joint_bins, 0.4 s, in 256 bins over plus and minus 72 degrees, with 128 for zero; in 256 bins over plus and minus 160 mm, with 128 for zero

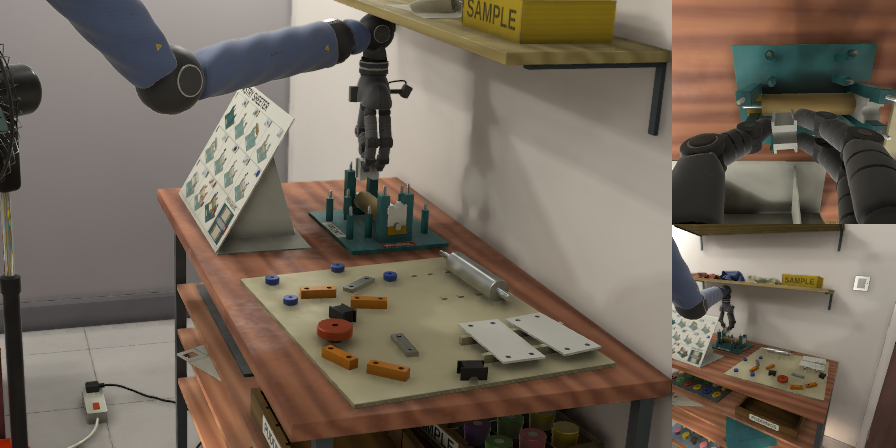R joints 38 11 4 60 28 -101 95, 932 -483 907, -2 -2 -100, -69 -73 2, 22, tips 0 -22 176, 15 21 178, -15 24 178. Torso joints 931. Base. Camera -1007 -1558 1464, 82 49 -30, 52 -85 4

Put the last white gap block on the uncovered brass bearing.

135 125 125 117 130 132 132 13 128 127 129 128 127 128 128 128 128 128 128 128 128
